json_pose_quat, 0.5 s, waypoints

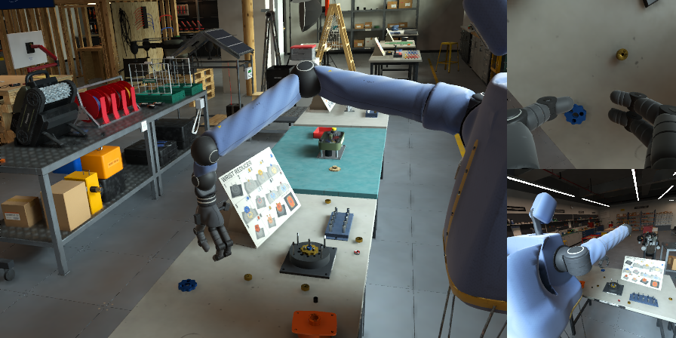R 866 -92 107, -3 0 -100, -84 54 2, 53, tips 0 -39 164, 15 37 165, -15 37 165. Base. Camera 282 1134 871, 31 -89 -33, -95 -31 -5
{"arm": {"position": [0.866, -0.092, 0.107], "rotation": [0.014, 0.481, -0.876, -0.006], "gripper": 0.053, "thumb": [0.000, -0.039, 0.164], "index": [0.015, 0.037, 0.165], "middle": [-0.015, 0.037, 0.165]}, "base": [0.000, 0.000, 0.000]}

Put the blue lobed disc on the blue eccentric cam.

{"arm": {"position": [0.941, -0.039, 0.060], "rotation": [0.001, 0.478, -0.878, 0.004], "index": [0.015, 0.038, 0.165], "middle": [-0.015, 0.038, 0.165]}, "base": [0.000, 0.000, -0.001]}
